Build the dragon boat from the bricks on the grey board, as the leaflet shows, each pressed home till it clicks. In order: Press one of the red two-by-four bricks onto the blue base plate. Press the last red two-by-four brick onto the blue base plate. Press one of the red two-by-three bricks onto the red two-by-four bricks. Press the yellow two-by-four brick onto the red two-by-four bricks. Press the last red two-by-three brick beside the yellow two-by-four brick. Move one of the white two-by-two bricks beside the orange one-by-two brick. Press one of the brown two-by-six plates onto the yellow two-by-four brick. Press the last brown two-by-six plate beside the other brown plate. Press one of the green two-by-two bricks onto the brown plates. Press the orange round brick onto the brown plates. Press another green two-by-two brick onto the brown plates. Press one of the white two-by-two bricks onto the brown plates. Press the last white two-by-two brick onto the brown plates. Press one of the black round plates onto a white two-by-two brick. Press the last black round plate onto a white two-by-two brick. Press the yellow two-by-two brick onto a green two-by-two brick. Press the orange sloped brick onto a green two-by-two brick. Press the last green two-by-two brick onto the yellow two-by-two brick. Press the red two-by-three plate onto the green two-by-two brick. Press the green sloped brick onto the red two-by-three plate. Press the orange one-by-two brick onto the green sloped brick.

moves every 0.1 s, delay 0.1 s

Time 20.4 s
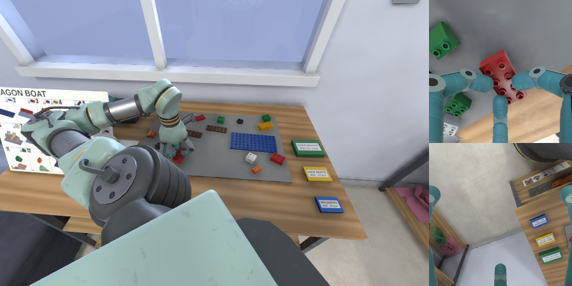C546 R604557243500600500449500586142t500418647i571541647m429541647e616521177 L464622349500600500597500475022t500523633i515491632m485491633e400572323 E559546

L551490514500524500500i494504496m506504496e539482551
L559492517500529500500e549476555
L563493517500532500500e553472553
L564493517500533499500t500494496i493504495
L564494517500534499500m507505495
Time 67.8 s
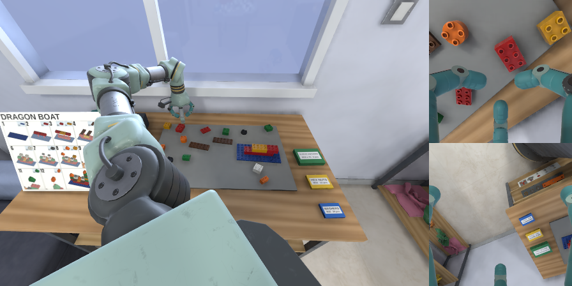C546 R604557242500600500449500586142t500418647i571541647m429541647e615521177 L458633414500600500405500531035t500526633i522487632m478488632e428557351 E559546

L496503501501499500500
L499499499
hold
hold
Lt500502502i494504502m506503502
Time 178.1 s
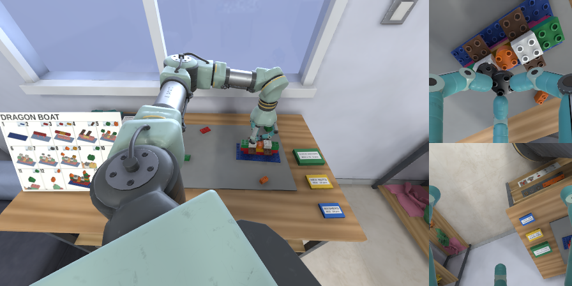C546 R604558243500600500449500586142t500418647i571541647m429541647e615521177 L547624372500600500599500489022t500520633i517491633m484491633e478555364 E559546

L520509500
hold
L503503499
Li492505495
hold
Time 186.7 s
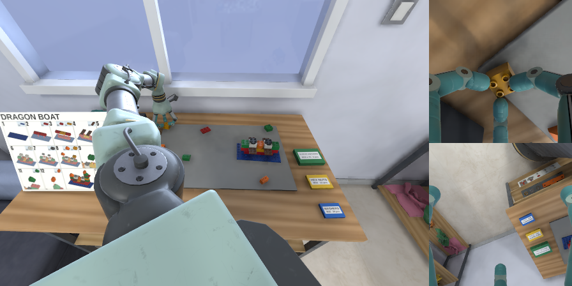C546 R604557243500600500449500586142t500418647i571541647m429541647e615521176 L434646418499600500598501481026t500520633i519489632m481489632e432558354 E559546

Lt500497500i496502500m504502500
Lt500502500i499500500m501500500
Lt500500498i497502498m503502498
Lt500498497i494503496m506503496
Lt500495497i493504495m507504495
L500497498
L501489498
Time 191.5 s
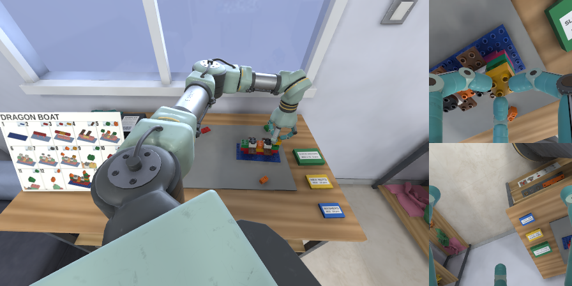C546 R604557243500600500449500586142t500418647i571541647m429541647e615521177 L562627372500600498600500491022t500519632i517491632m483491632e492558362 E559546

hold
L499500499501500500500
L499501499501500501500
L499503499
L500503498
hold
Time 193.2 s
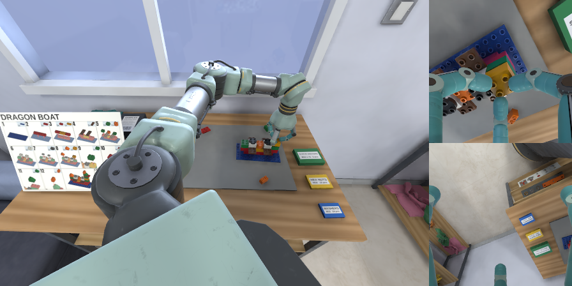C546 R604557243500600500449500586142t500418647i571541647m429541647e615521177 L562629372499600499600500491022t500519632i517491632m483490632e493559362 E559546

L499509499
L499511499
L499510499
hold
L499505499
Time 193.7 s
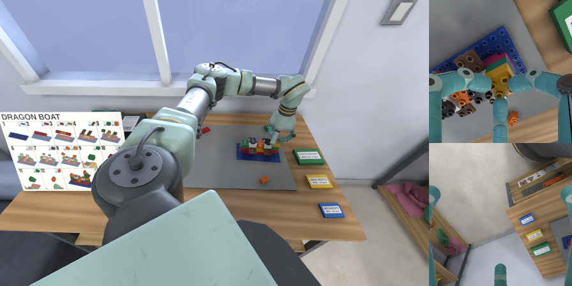C546 R604558243500600500449500586142t500418647i571541647m429541647e615521178 L562630373500600499600500491023t500519632i517490631m483490631e494560362 E559546

L499502499i493503498m507504498
L499499499
L499497499
hold
hold
L499498499
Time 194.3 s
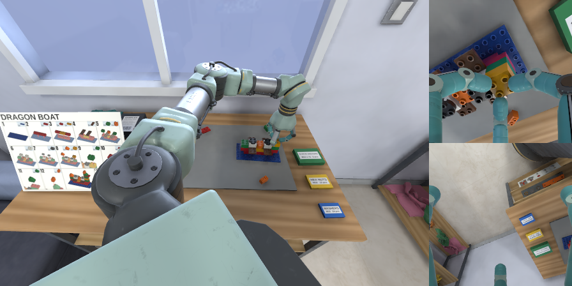C546 R604558243500600500449500586142t500418647i571541647m429541647e615521177 L562630372499600499600501491022t500519633i517490632m483490632e493559362 E559546

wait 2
Lt500497498i496502498m504502498
Lt500500499i499500500m501500500
Lt500502500i501499500m499499500
Lt500503500i503498500m497498500
Lt500505500i504498500m496498500
Lt500505500i504498500m495497500
Lt500504500i503498500
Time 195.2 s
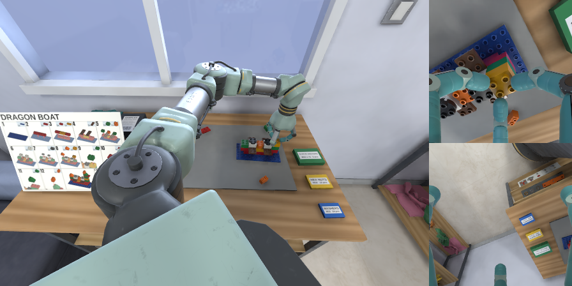C546 R604557243500600500449500586142t500418647i571541647m429541647e615521177 L562630372499600499600501491029t500523632i520489632m480489632e493559362 E559546

hold
hold
hold
L499493499
L499484499
L500473499
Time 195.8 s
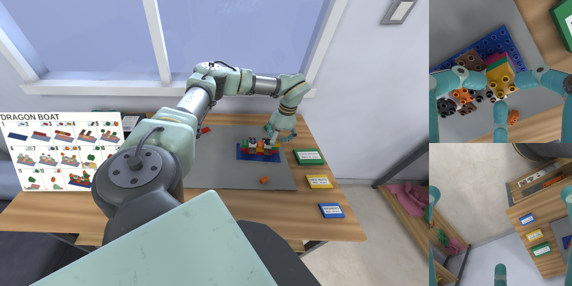C546 R604557243500600500449500586142t500418647i571541647m429541647e615521177 L562629372499600499600500491035t500526633i522487632m477487633e493559362 E559546

L500465498
L500464498
L499469498
L499479499
L499488499
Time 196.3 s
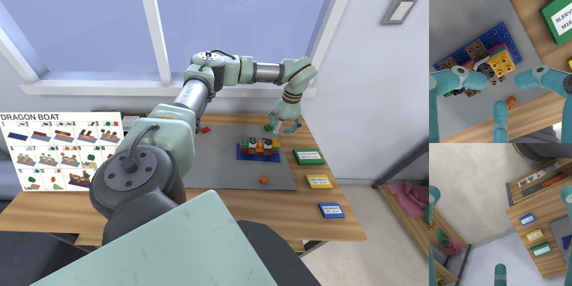C546 R604557243500600500449500586142t500418647i571541647m429541647e615521177 L562616372500600499600500491035t500526633i522487632m477487633e492553362 E559546

hold
hold
hold
hold
B505496502
B514490504
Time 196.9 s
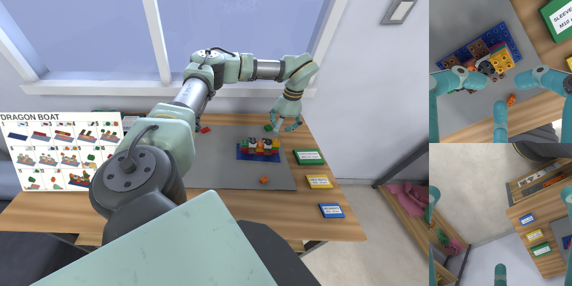C546 R604557243500600500449500586142t500418647i571541647m429541647e615521177 L562615372500600499600500491035t500526633i522487632m477487633e493551362 E559546

B525483508
B535477510
B542471513
B548467514
B551465515
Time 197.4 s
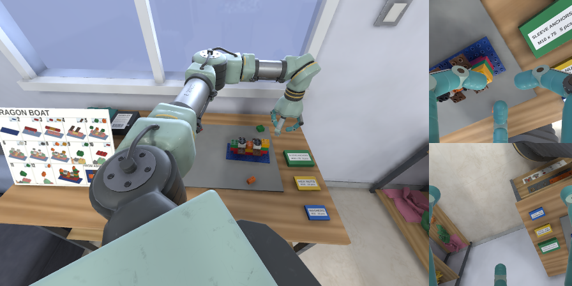C546 R605558243500600500449500586142t500418647i571541647m429541647e612521176 L563615372499600499600501491035t500526633i522487632m477487633e491551362 E559546

B551465515
L498498499 B549466515
B545469514
B538474512
B530480509
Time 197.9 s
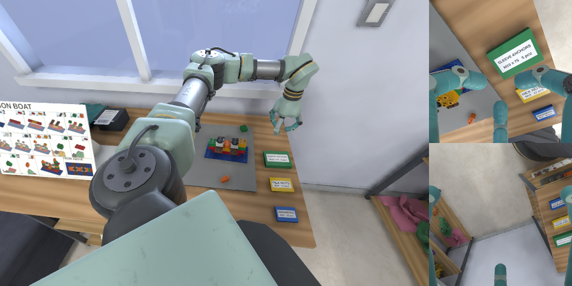C546 R603558243500600500449500586142t500418647i571541647m429541647e611521177 L561615372499600499600501491035t500526633i522487632m477487633e489551363 E559546

B521486506
B510493503
hold
hold
hold
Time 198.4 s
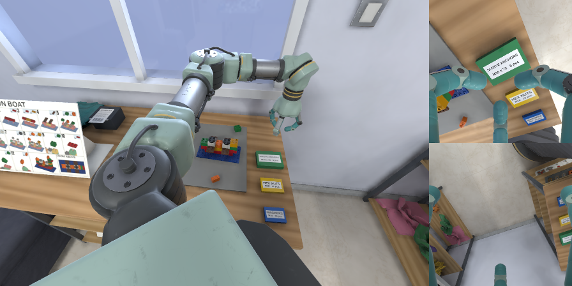C546 R603557242500600500449500586142t500418647i571541647m429541647e614521177 L561615372499600499600501491035t500526633i522487632m477487633e491551362 E559546

hold
hold
hold
hold
hold
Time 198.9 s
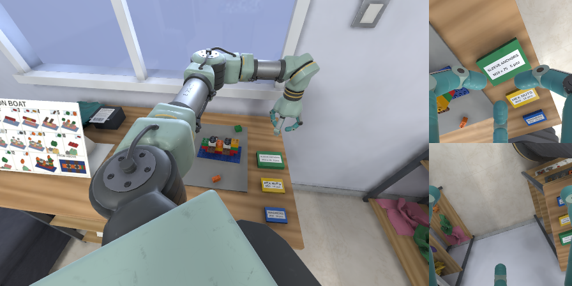C546 R604558243500600500449500586142t500418647i571541647m429541647e614521177 L562615372499600499600501491035t500526633i522487632m477487633e492551362 E559546

hold
hold
hold
hold
L489499499500499500500
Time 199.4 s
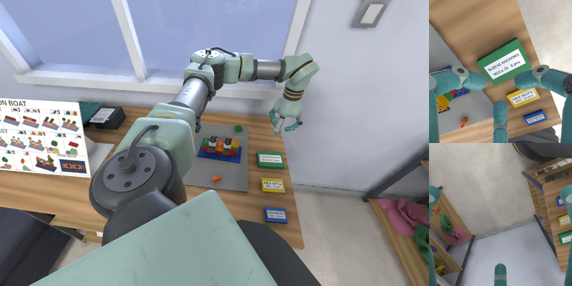C546 R604557243500600500449500586142t500418647i571541647m429541647e615521177 L562615372499600499600500491035t500526633i522487632m477487633e492551362 E559546

L477499500500498500500
L460500502500493500500
L448501504500489500500
L438502505500485500500
L433503505500484500500
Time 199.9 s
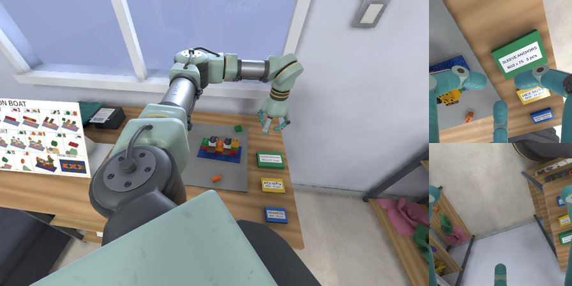C546 R604557243500600500449500586142t500418647i571541647m429541647e615521177 L548615373500600499600500500035t500526633i522487632m477487633e481552364 E559546

L430503504500483500500
L430503504500483500500
L430503504500482501500
L430504505500482501500
L430504505500482501500
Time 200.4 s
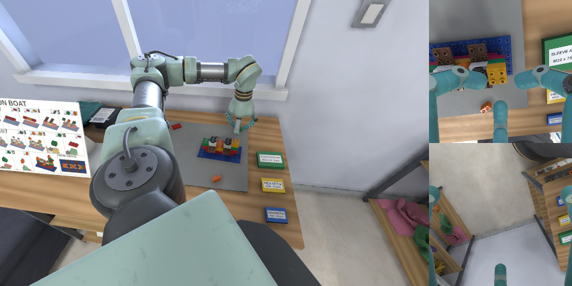C546 R604557243500600500449500586142t500418647i571541647m429541647e615521177 L519617376500600499597500525035t500526633i522487632m477487633e453553362 E559546

L430504505500483500500
L431504504500483500500
L430505504500483500500
L431506504500483501500
L430506505500483501500e454500469
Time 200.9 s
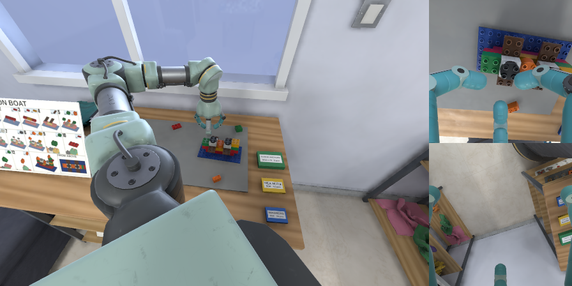C546 R604557243500600500449500586142t500418647i571541647m429541647e615521177 L490620378500600499587500549035t500526633i522487632m477487633e427554351 E559546

L431506505500483501500e457501468
L430506505500482500500e460502466
L431507504501482500500e464501467
L430508504501482500500e468500468
L431508504501483501500e472501470
